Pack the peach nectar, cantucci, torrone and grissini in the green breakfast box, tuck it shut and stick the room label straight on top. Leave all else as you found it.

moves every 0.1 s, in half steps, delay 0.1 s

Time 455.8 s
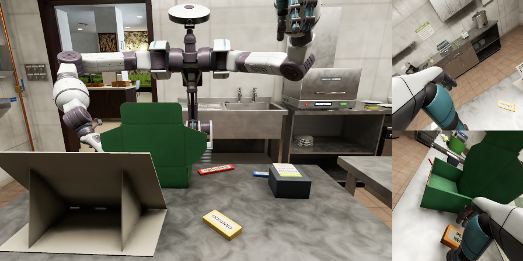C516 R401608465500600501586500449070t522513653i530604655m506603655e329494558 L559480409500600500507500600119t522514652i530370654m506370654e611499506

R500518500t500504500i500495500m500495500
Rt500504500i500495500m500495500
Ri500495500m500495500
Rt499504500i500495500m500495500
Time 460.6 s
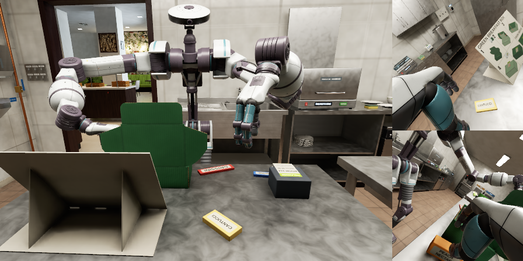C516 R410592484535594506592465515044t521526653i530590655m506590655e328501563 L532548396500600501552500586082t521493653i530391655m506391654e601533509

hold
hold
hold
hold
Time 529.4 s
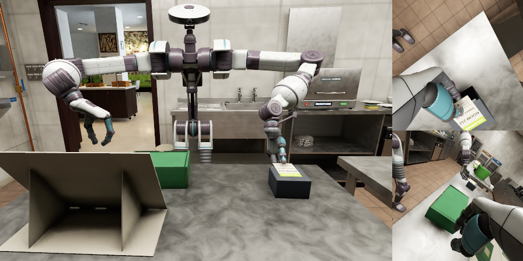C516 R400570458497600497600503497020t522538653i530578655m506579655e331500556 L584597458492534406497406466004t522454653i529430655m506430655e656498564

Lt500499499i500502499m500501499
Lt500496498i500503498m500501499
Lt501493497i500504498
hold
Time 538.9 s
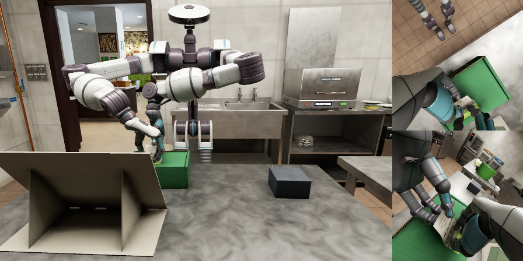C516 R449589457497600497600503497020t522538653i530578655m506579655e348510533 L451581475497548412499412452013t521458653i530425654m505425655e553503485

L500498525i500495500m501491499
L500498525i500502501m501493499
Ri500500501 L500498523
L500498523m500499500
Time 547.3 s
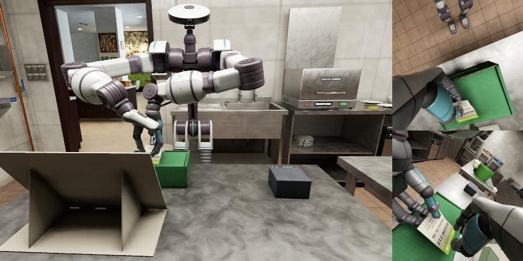C516 R449581453497600497600503497021t521538653i530579655m506579655e348507532 L451582477507548413518413454008t521457653i529431655m506426653e553509486

R495510519500502492500e484506521 L506500500500504500500
R492516523501502490500e481508524
R493516519500502492500 L502500501500502500500
R497522512 L501502498i501500500
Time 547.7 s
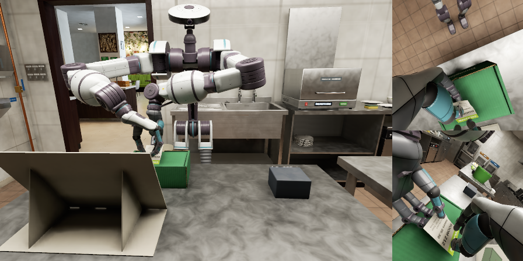C516 R448582456502600497600498496021t521538653i530579655m506579655e346508535 L452582477506548412517413454008t521457653i529431655m506426653e555508486

R499522504501500498500
R500522500 L500498494
R500522500 L500500494
R500520500
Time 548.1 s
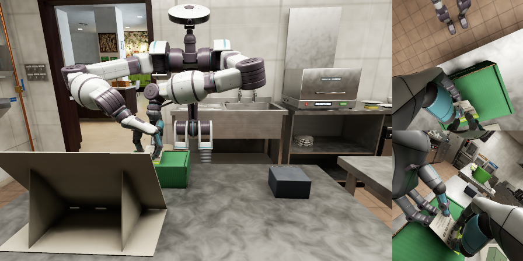C516 R448587458504600498600496495021t521538653i530579655m506579655e345511537 L452583476505548412517413453008t521457653i530431655m506426653e555508486

R500516500 L501500498i499500500
R500510500
L501500498
hold
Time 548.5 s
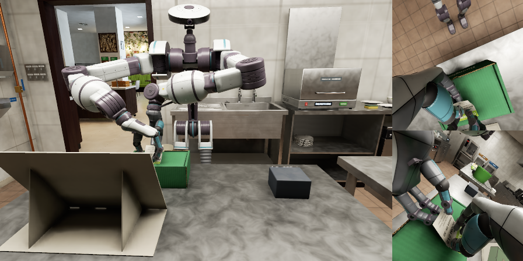C516 R448589458504600498600496495020t521538653i530579655m506579655e346512537 L452583476505548412517413453009t521457653i529430655m506426653e555508486

hold
hold
hold
Rt500499501 L499498498
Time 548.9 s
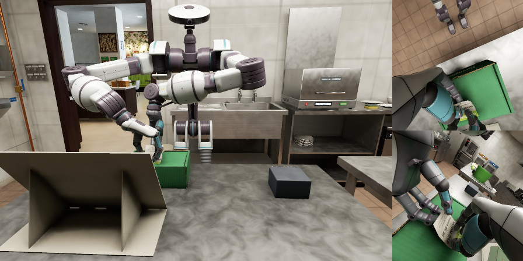C516 R448589458503600498600497495020t521538653i530579655m506579655e346512536 L452583476505548412517413453008t521457653i529431655m506426653e555508486

hold
hold
Rt500499500 Li500499500
hold
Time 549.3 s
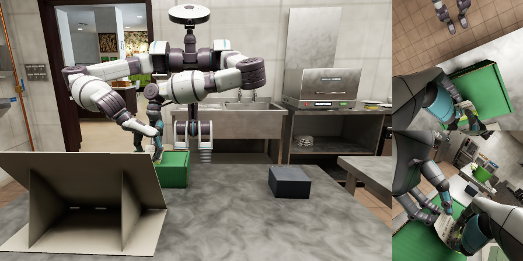C516 R448589458503600498600497495020t521538654i530579655m506579655e346512536 L452582476505548412517413453008t521457653i529431655m506426653e555508486

hold
Li500500501
L501500498t500503500i500498500
Rt500498500 Li500495500m500499501
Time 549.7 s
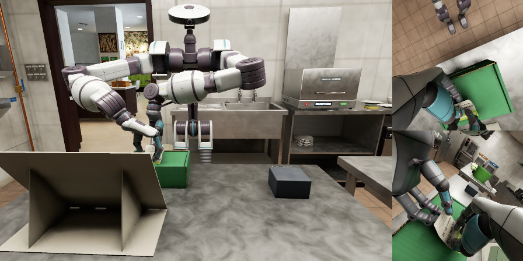C516 R448589458503600498600497495020t521538653i530579655m506579655e346512536 L452582476505548412517413453009t521457653i529430655m506426653e555508486

R500504500 Li500494499
R499502502 L500500500m500498501
R499502504 L499500504
R498502508500502500500 L498500506
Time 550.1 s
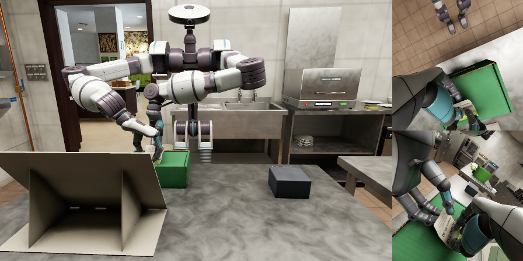C516 R448589458503600498600496495021t521537653i530579655m506579655e346512536 L452582476505548412517413453015t521460653i529424654m506424654e555508486

R497502510 L498500508
R499502510501502498500 L500500508
R500502508501502498500 L500500508
hold
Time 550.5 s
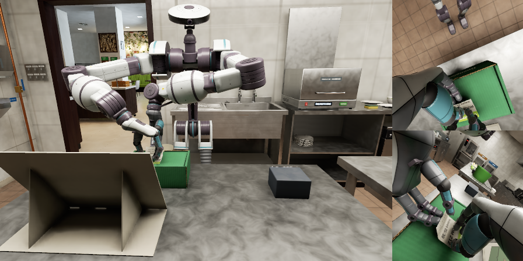C516 R448589459504600498600496494022t521537653i530579655m506579655e345512538 L452582477505548412517413453016t521460653i529424654m506424654e555508486

R499502502500502500500 L499500502
Rt500501501
hold
R500502500
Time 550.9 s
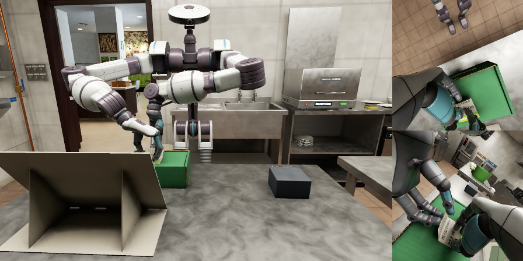C516 R447589460504600498600496493021t521537654i530579655m506579655e344512538 L452582478505548412517413453016t521460653i529424654m506424654e554508486

hold
L500502500
Rt501501499
L500502500
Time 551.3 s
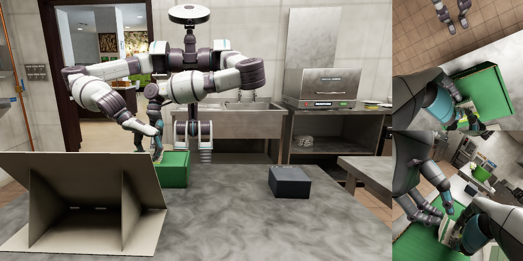C516 R447589460504600498600496493021t521538654i530579655m506579655e344512538 L452582478505548412517413453016t521460653i529424654m506424654e554508486

hold
hold
L501500502t500502500i500499500m500499500
L501500513t500505500i500496500m500496500
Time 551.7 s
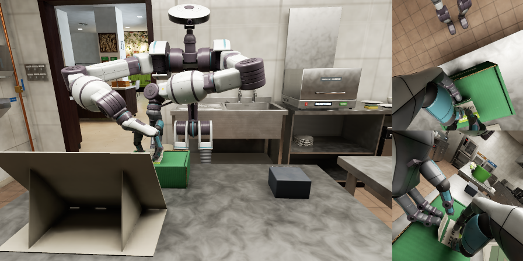C516 R447589460504600498600496493021t521538653i530579655m506579655e344512538 L452583478505548412517413453016t521460653i529424654m506424654e554508486

R500504500 L501498521t500507500i500493500m500493500
L501498527
L501496527
L500498529
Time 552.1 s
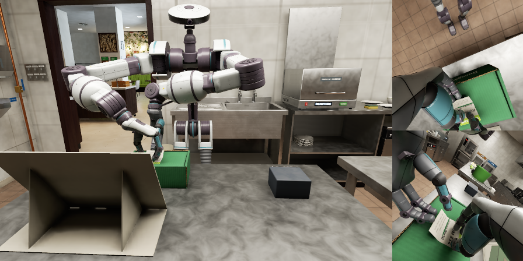C516 R447589460504600498600496493020t521538653i530579655m506579655e344512538 L452582482505548412517413453029t521466653i529417654m506417654e554509486

L499498527
L500500516
hold
hold
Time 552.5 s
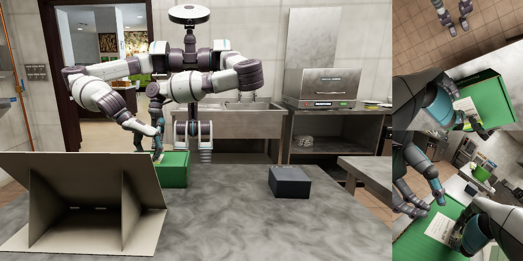C516 R447589460504600498600496493020t521538653i530579655m506579655e344512538 L452582486505548412517413453030t521467653i529417654m506416654e553510486

Rt500499500
hold
L499486504
L501462511
R500504506 L509446513502498501500t501504500i500496500m500496500
R503506521 L527448509506492502500t501508500i500493500m500493500
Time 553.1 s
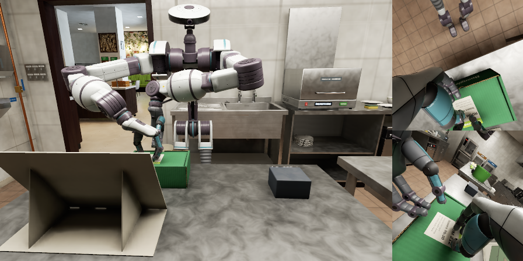C516 R447589460504600498600496493021t521538653i530579655m506579655e344512538 L452579487505548412517413453030t521467653i529417654m506416654e553508486

R503506534500498500500 L549458501514484504500t500511500i500490500m500490500
R504506538t502500501e487494517 L575468491519478505500t500512500i500489500m500489500
R502506538e487492517 L593474486523474506500t500512500i500489500m500489500
R502506538 L600478481525470507500t500511500i500489500m500489500
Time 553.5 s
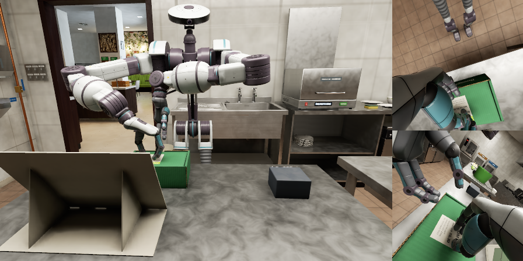C516 R448589465503600497600496494020t520538653i530579655m506579655e342511541 L461570488512555417523418448051t521477653i529406654m506406654e563504486

R504506538502498499500t502499501 L600480481527470507500t500511500i500489500m500489500
R502506538 L598478481527470507500t500511500i500489500m500489500e610490536
R505506535t503499501 L600478481525470507500t500509500i500491500m500491500e609488542
R512506526500498500500t503499500 L601478480525470507500e605490547
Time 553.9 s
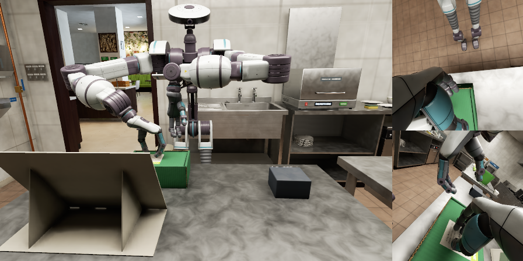C516 R449589472504600498600496495020t520538654i530579655m506579655e340510544 L482566485523570432538429440079t521491653i530392654m506392654e585503493

R519506513t503498500 L600480481525470507500e600494552
R521506497 L601480480525470507500e595492555
R517504484 L603480478525470507500e590492557
R510504472t501502499 L603480478527472507500e586492558
